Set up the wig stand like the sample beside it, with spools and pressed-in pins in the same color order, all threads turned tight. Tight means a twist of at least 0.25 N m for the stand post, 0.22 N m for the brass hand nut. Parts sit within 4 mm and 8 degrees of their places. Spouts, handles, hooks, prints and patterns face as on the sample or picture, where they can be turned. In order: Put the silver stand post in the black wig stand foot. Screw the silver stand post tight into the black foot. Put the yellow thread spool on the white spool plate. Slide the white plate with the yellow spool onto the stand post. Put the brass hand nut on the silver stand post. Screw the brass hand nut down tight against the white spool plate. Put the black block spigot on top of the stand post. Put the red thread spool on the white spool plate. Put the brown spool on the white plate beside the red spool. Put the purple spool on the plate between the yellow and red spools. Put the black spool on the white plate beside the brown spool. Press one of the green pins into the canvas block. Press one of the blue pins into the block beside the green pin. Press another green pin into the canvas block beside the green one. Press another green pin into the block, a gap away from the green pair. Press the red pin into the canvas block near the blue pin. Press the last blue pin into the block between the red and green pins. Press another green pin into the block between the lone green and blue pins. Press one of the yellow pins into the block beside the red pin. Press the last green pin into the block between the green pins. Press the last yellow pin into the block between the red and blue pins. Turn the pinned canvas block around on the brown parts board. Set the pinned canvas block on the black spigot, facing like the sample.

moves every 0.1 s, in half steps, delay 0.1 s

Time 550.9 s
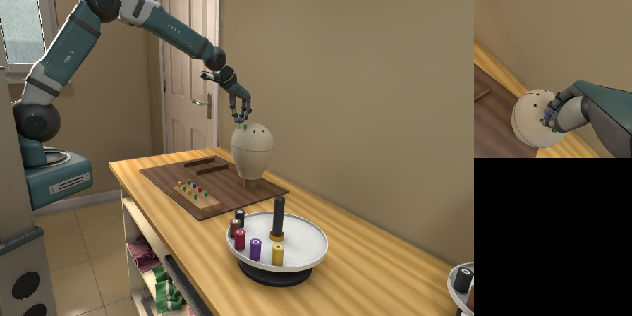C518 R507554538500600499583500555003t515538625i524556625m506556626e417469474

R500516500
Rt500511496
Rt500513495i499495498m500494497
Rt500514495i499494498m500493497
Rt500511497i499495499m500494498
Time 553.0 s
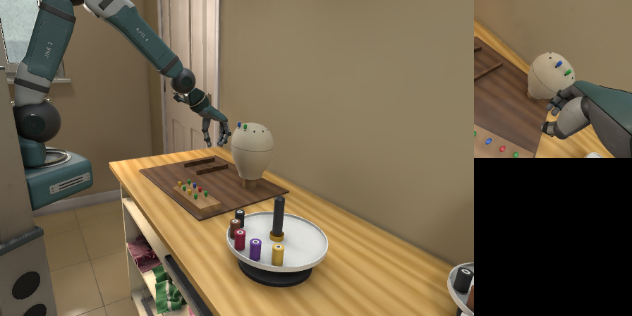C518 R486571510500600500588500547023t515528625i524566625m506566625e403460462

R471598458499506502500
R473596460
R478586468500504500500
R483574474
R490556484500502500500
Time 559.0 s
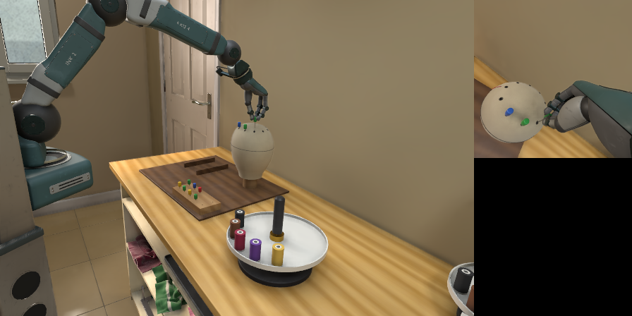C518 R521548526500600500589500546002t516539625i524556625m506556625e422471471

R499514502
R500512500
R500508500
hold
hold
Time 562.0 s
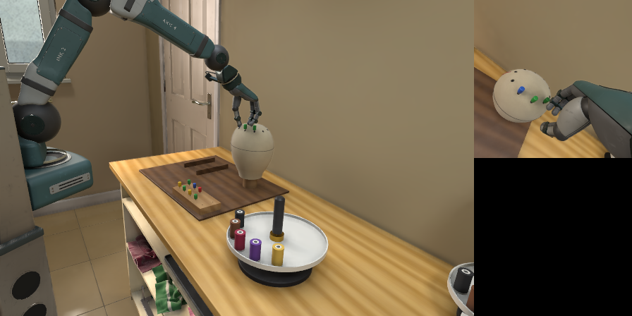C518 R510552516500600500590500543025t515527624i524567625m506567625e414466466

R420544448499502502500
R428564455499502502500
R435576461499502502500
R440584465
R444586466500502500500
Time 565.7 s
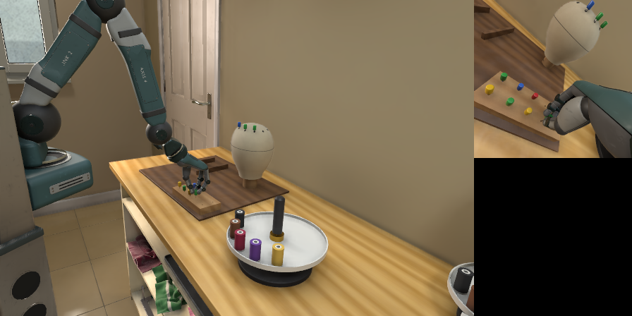C518 R473604494500600500592501540002t515538624i523552625m506557625e421469467

R526406512
R532398518
R539398523
R544400526500498500500
R551406531
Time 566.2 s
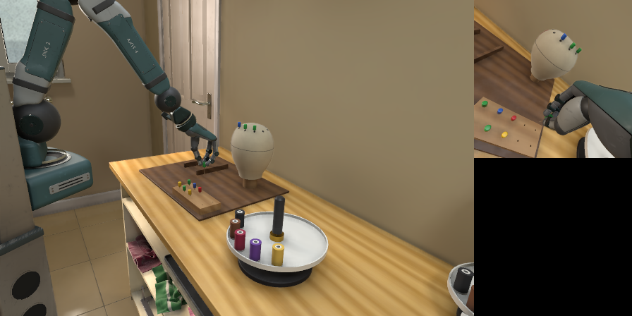C518 R480579498500600500591500540002t515538624i523552625m506557625e404460460

R558410537500498500500
R565418541500498500500
R568424544500498500500
R571428547500498500500
R571430549501496498500
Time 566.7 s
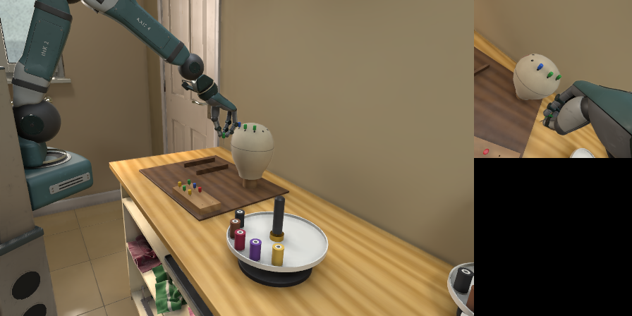C518 R496557508499600500591501542002t515538624i523552625m506557625e402460460

R572430552
R574432552
R576438553500498500500
R579448556
R582470561501496498500
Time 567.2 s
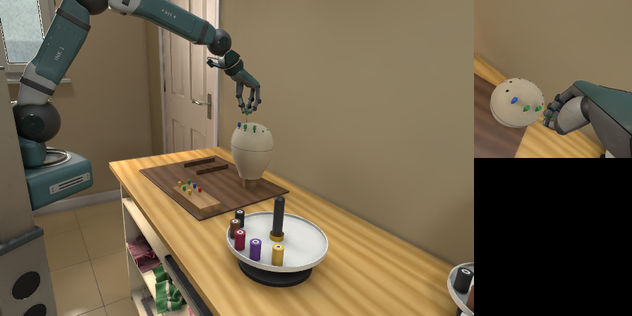C518 R515540521499600499589501545002t515538624i523552625m506557625e413465466

R580496560
R569520555501498498500
R552534543501498498500
R530538526
R514534510
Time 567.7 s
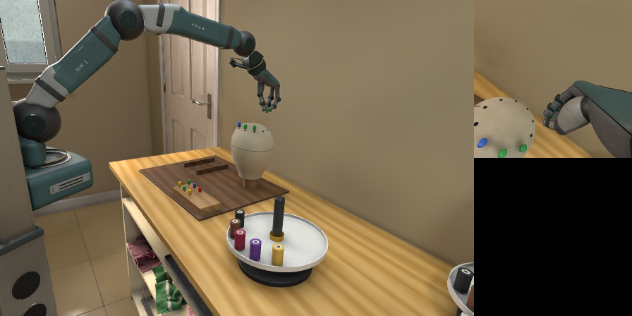C518 R532542534499600499588501547002t515538624i523552625m506557625e430479476

R503520503
R500508500
R500500500i499495498m500493497
hold
hold
hold
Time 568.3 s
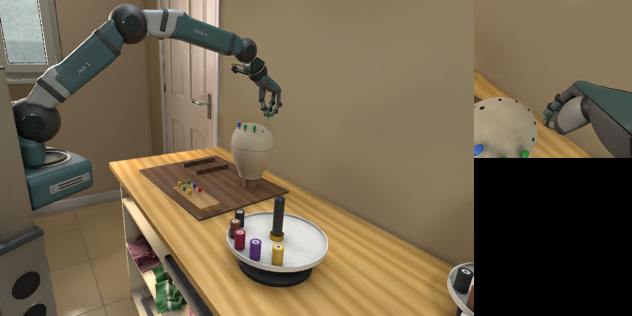C518 R533546535500600500588500547002t515538624i524552625m506557625e432481477

hold
R500502500
R499508502
R499512502500500500500
R499512502
R499510502
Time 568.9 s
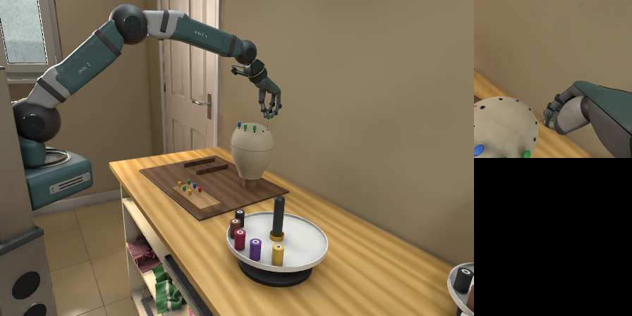C518 R533548535500600500588500547002t515538624i524552625m506557625e432481477

R499510502
R499512502
R500512500
R500512500
R500510500
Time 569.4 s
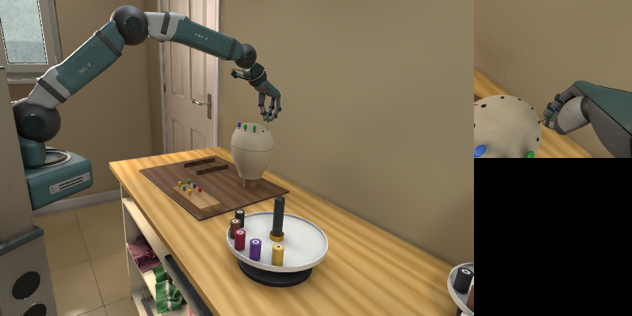C518 R533550535500600500588500547002t515538624i524552625m506557625e433482477

hold
hold
hold
R500512500
R500524500
R500530500
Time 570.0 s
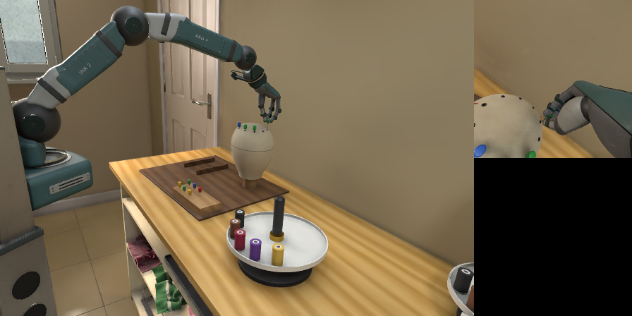C518 R533552535500600500588500547002t515538624i524552625m506557625e433482478

R500524500
R500514500
hold
hold
R500512500
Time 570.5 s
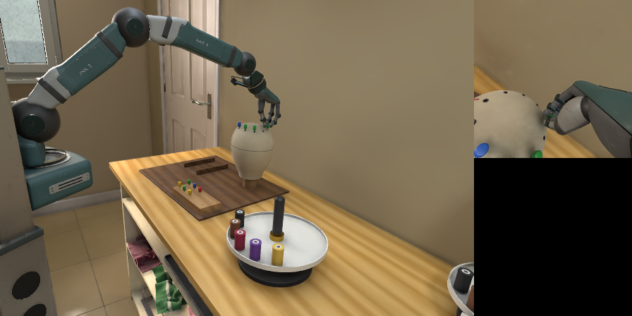C518 R533556535500600500588500547001t515538624i524552625m506557625e434483478

R499516502
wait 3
Rt501506498i499497499m500496498
R498512499t500499500i500499500m500499500
R500510500t500498500i500502500m500502500
R498506499t500496500i500504500m500505500
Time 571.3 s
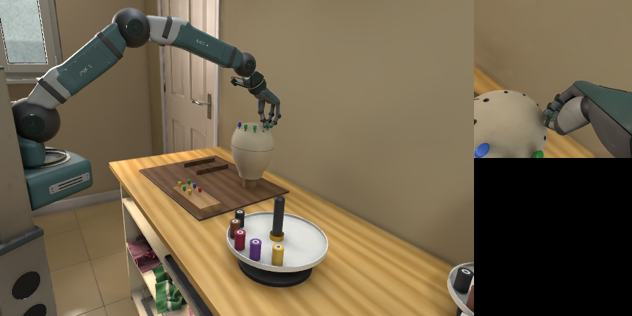C518 R533557535501600500588499547002t515537624i524552625m506557625e434483478

R494488498t500491500i500511500m500510500
R487468494t500488501i500515500m500511501
R467446484t500491501i500515500m500505501
R442440470t500498500i500506500
R423446459t500501500i500500501
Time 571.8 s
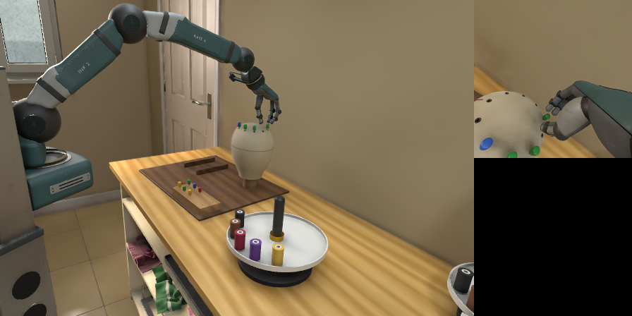C518 R530551534500600500588500547025t515527624i524566625m506568625e430479476

R412458454i500497500
R406484452
R404512452
R407540455497498501500
R416560459
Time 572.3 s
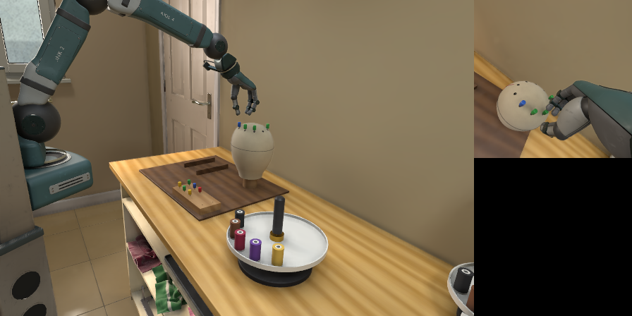C518 R508544522501600500588499547024t515527624i524566625m506566626e410464466

R425576466
R432584471499500502500
R439592473
R444596477500498500500
R450600480
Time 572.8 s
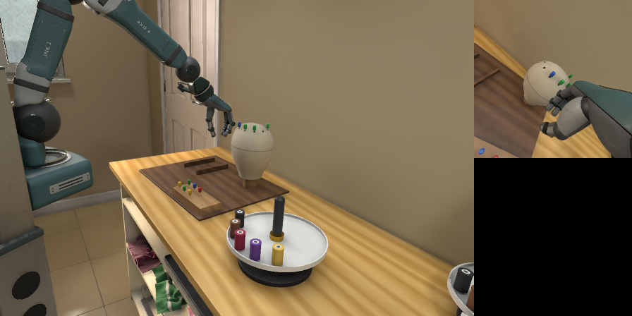C518 R489563513500600500588500548024t515527624i524566625m506566626e402460462

R453600481
R455600482499498502500
R457596483
R465588485
R473576487
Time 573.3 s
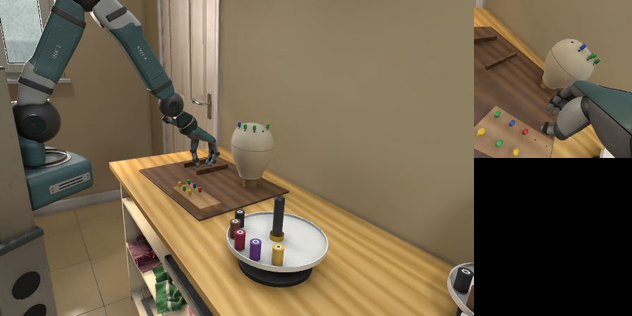C518 R477589509500600500587500549024t515527624i524566625m506566626e410464467

R483558493
R492542498
R498524499
hold
hold
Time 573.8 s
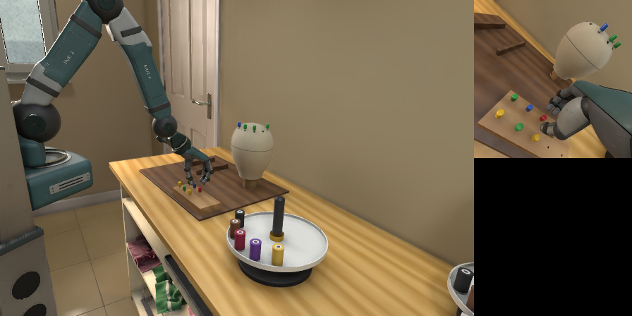C518 R473603507500600500587500550024t515527624i524566625m506566626e419469472

hold
hold
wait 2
R505512504t500505500i500496500m500494499
R509524505
R509530505i500496500
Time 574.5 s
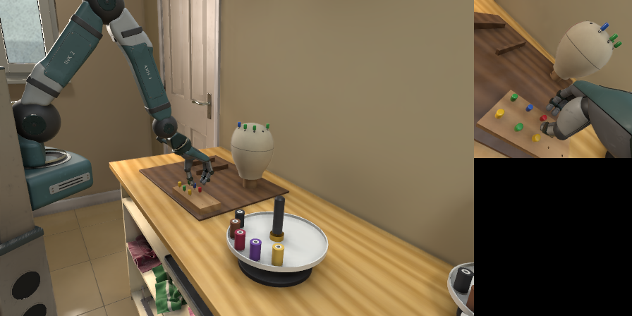C518 R473603507500600500587500550022t515528624i524565625m506565626e420470472

R504524501t500504500i500495500m500496500
R500514500t500504500m500496500
Rt500504500i500495500
R500502500t500504500i500495500m500496500
Rt500504500i500495500m501496500
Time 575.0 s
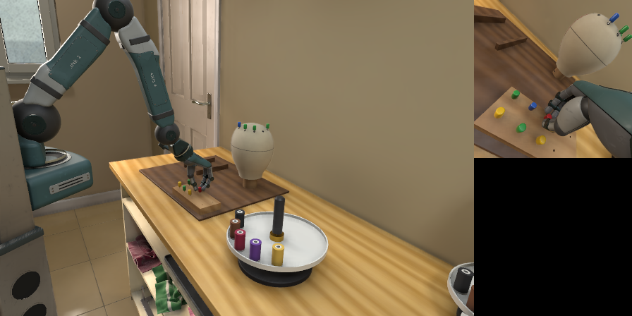C518 R474608508500600500587500550008t515535624i524558625m506558625e424474475

Rt500499500i500495500m500501500
Rt500503499i499499499m500499499
Rt501509497i499497498m500497498
Rt501514496i499496498m500494498
R500496500t501511496m500496498
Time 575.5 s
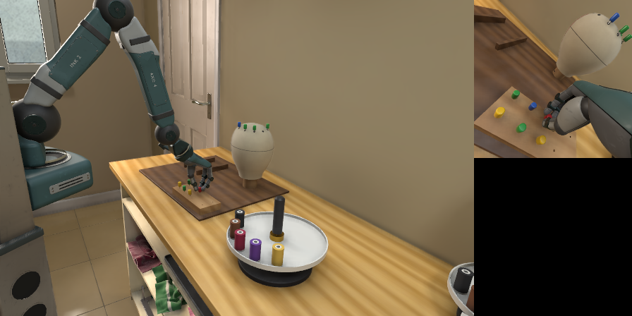C518 R474609508500600500587500550005t515536624i524555625m506557625e424474475

R500482500t501509497m499495498
R501464503
R508442509500498500500i498495498
R515424519
R525412533500496500500
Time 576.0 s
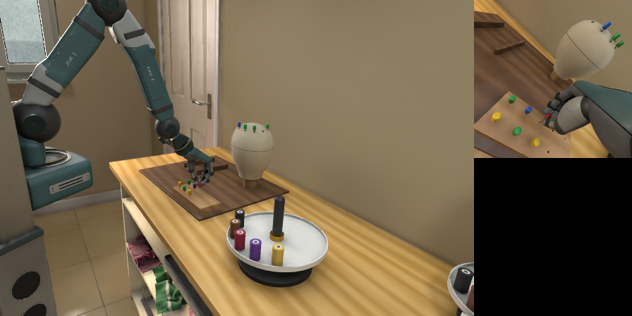C518 R475602508500600500587500550003t516538624i524555625m506556625e419470472

R533408542500496500500
R538408547500496500500
R539408550500496500500
R541410550500494500500
R541410550
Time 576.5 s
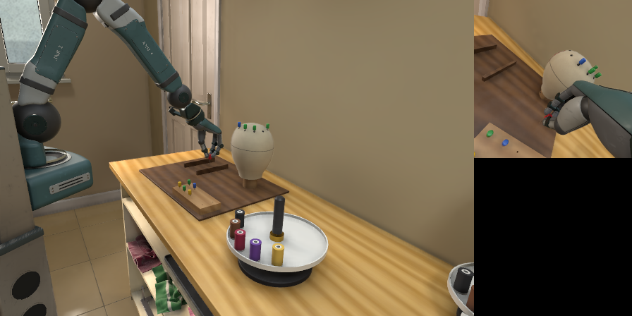C518 R483579518500600500585500553003t516538624i524555625m506556625e408463467

R539410550500496500500
R539410550500496500500
R539410550501496498500
R540412552501496498500
R542414555500496500500
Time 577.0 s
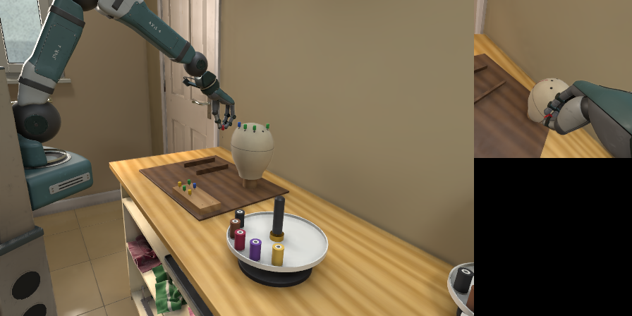C518 R494555531500600500583500556003t516538624i524555625m506556625e407463468

R545422558500496500500
R553444565
R556472570502496501500
R551504564t500510497m500495498
R540528552501496498500t500511496i499494497m500494497
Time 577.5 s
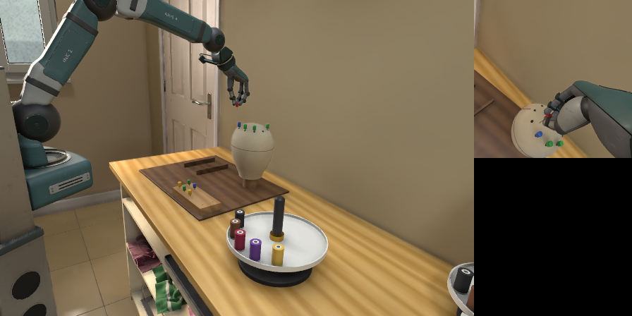C518 R506539546499600500581501559003t516538624i524555625m506556625e415469476

R522538530t501512496i499493498
R509534513
R501520503
R500508500
hold
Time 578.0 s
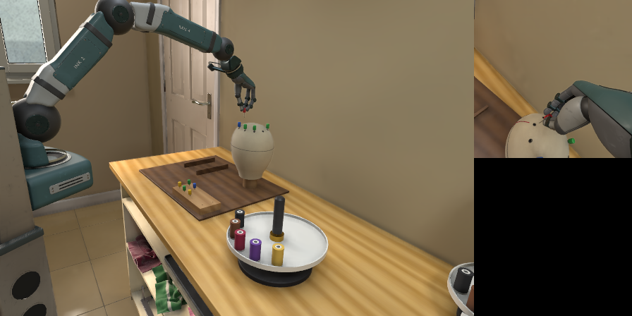C518 R512546554500600500580500560002t515538624i524555625m506556625e422475482

hold
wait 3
R500502500
R499508502
R499512502
R497512501
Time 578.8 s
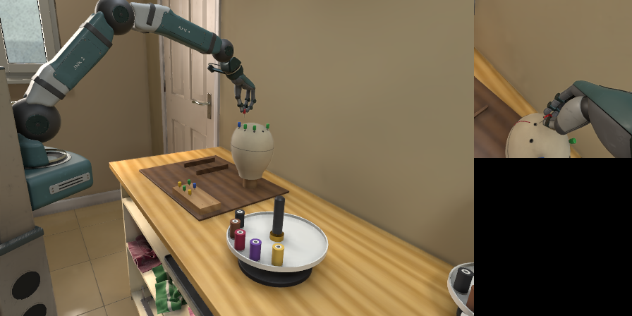C518 R512547554500600500580500560002t515538624i524554625m506556625e422475482

R498510499
R498510499
R500512500
R500514500
R500512500
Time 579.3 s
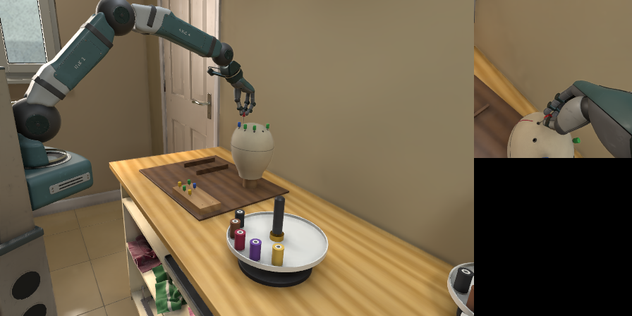C518 R512550554500600500580500560002t515538624i524554625m506556625e422476482

R500508500
hold
hold
hold
R498512499
R499524497
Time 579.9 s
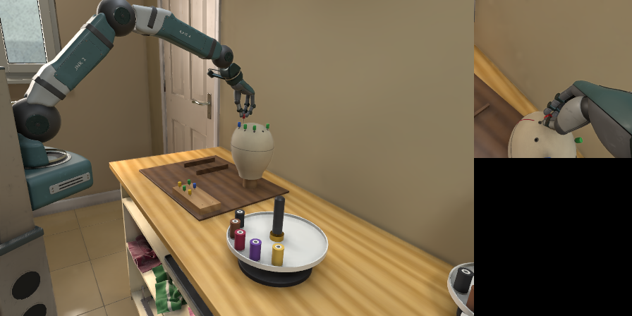C518 R512551554500600500580500560002t515538624i524554625m506556625e423476482

R499528497
R501526498
R500516500
hold
hold
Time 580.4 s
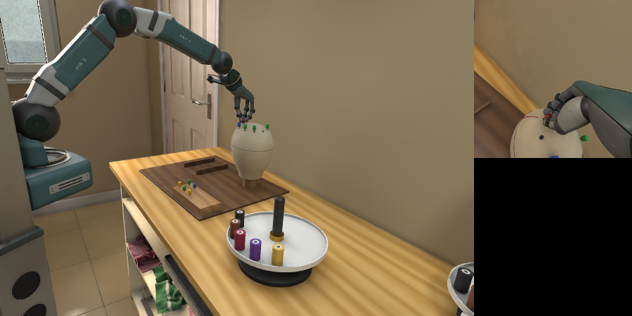C518 R511556554501600500580499560002t515538624i524554625m506556625e423477483

R500506500t501506498i499497499m500497499
Rt500501500i500500501m500500501
R500504500t500498500i500502500m500502500
R500500500t500496500i500504500m500504500
R499482497t500491500i501512499m500510500
R496460492t500490500i501514500m500511500
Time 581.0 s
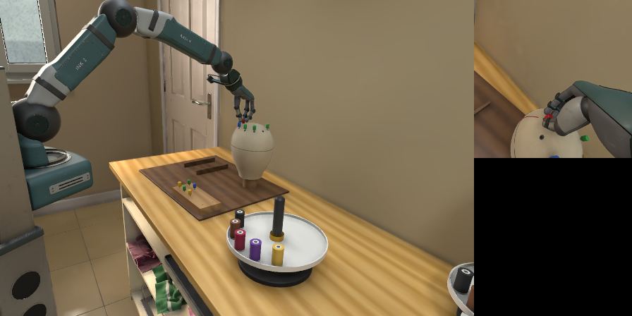C518 R511556554500600500580500560008t515535624i524557626m506559625e423477483

R480448475500502500500t500494500i500508500m500506500
R460450452t500498500i499502500
R438470435500502500500m500499500
R424494428500502500500i499498500
R421528432499502502500
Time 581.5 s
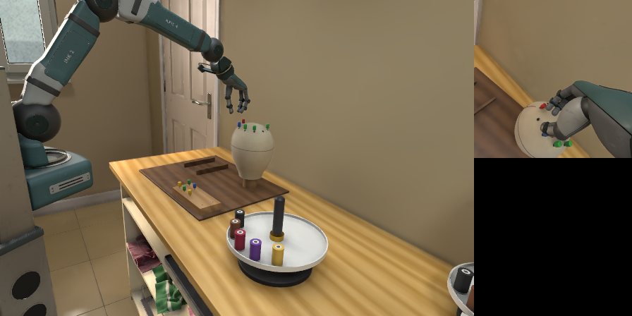C518 R502546543501600500581499559024t515527624i524567626m506566625e415468475

R427554438
R437574447
R445586454
R450592457499502502500
R452596460
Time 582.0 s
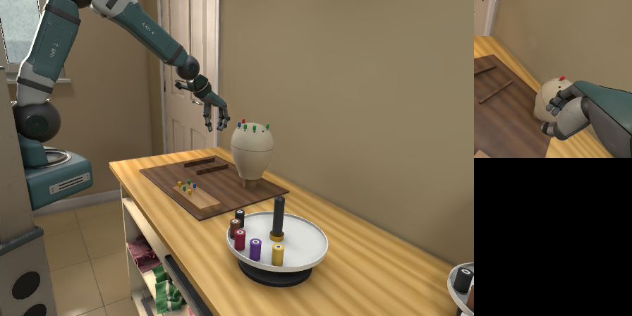C518 R485563529500600500581500558023t515528624i524565626m506566625e404461467

R452596460
R452594460
R453592462
R456592466500500500500
R463584470
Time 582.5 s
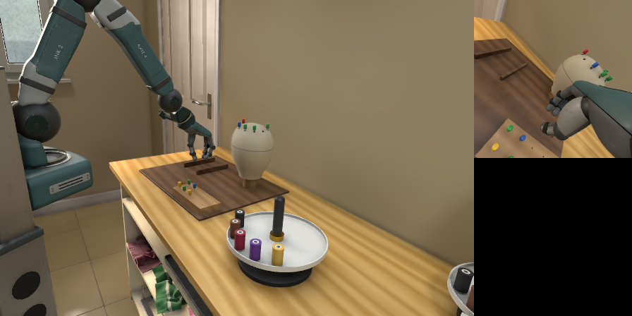C518 R472587519500600500582500558023t515528624i524565626m506566625e407463469

R472572477
R481556486
R492542493
R497524497
hold
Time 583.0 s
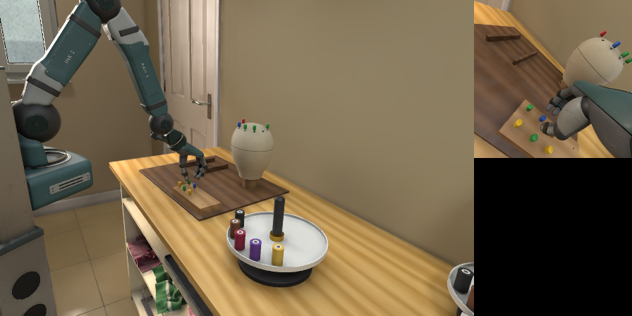C518 R467602515500600500582500558023t515528624i524565626m506566625e416469475

hold
hold
hold
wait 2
R507510504t500504500i500494500m500496500
R512522508
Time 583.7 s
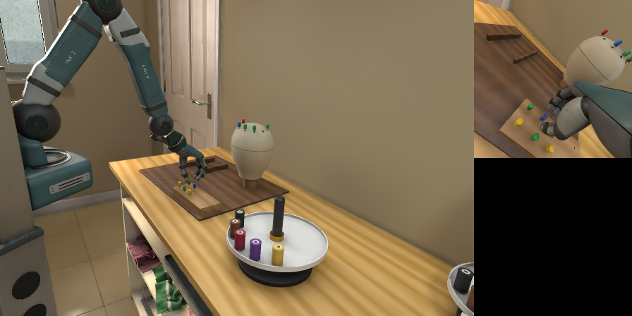C518 R467603515500600500582500558023t515528624i524565626m506566625e417469475

R510530507t500504500i500494499m500496500
R503526503t500504500i500494499m500496500
R498516499t500504500i500495500m500496500
Rt500504500m500496500
Rt500504500i500496500m500496500
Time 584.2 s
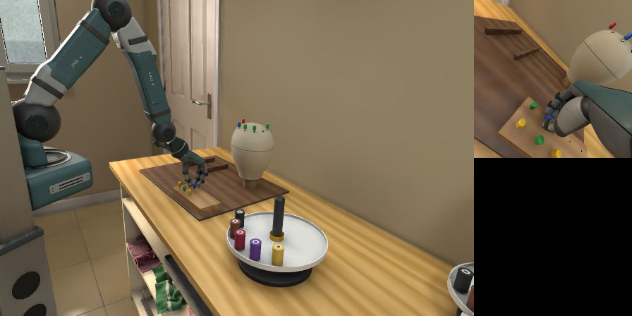C518 R469608516500600500582500558009t515534624i524556625m506559625e421473479

Rt500504500i500495500m500496500
Rt500499500i500499500m500496500
Rt500501500i500499500m501500500
Rt501507498i499497499m500499499
Rt501513496i499494498m500497498
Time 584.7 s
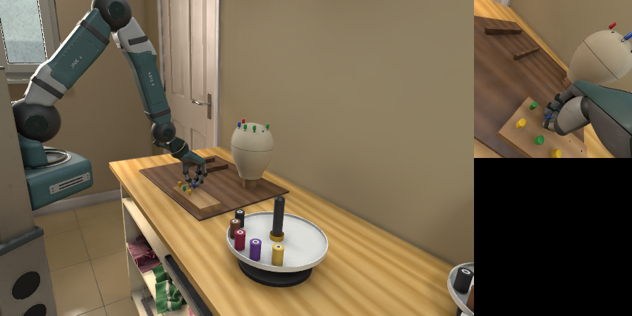C518 R469608516500600500582500558006t515534625i524554626m506556625e421473479

R500498500
R502482501m500495498
R504462501i498494498m500494498
R511438505
R517422512
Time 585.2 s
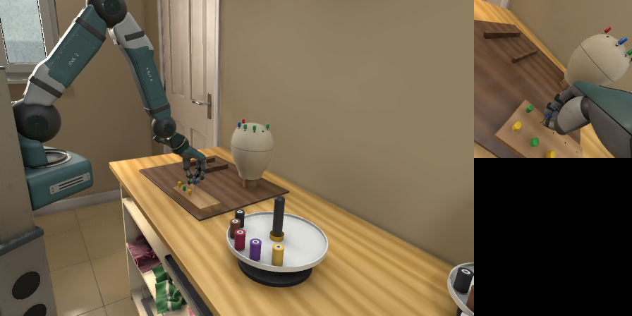C518 R469603516500600500582500558002t515537624i524553626m507557625e419471477

R530408520
R538402526
R543400530
R545400531
R547400531500502500500
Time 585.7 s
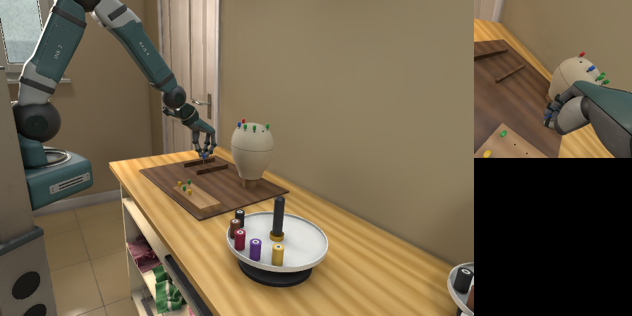C518 R478579522500600500582500558002t515537624i524553626m507556625e407463469

R547402531
R547402531
R545402531
R547402531
R550406534
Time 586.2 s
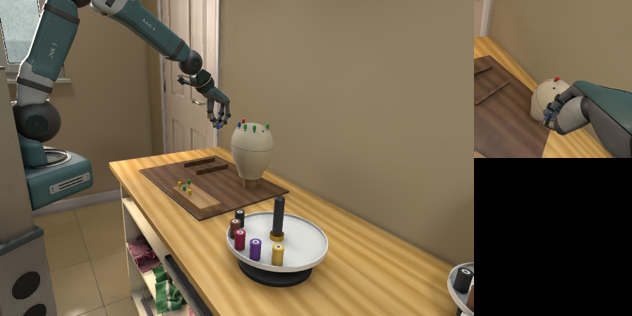C518 R489554530500600500582500557002t515537624i524553626m507556625e403461466

R561416540
R570430545
R583454551
R590478555
R596500555501502498500t502511496m499493496
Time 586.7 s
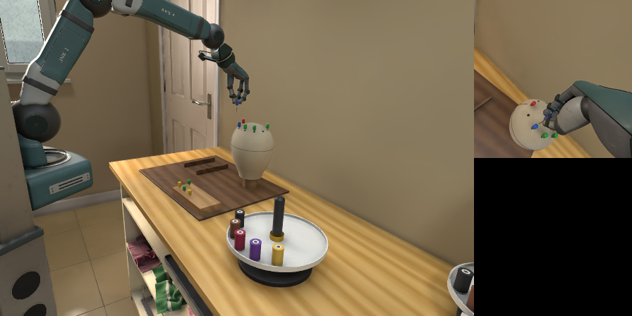C518 R507536541499600499582501557002t515537624i524553626m507556625e412466472

R593514550t502513496i498494497
R579528537503502499500i498493497m499492496
R559538525503502499500
R534540513
R515536505
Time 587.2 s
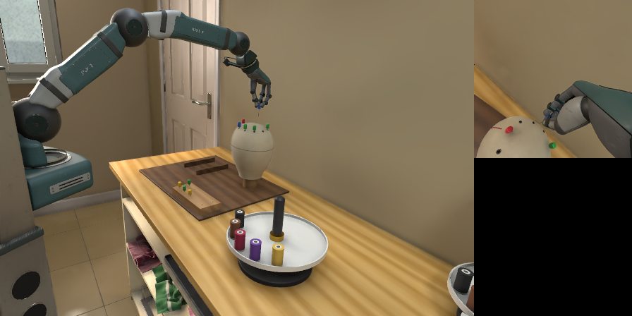C518 R527542551499600499583501555002t515537624i524553625m506556625e430483483

R504522501
hold
R500500500
R501500498500500500500
hold
R500500500
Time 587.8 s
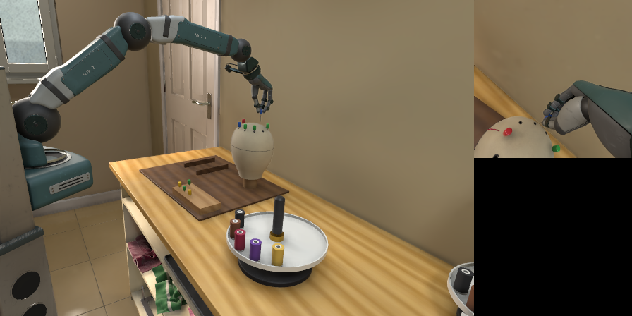C518 R528546551500600500583500555002t515537624i524553625m506556625e432485484

hold
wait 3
R499502502
R499506504
R498510506
R498512506
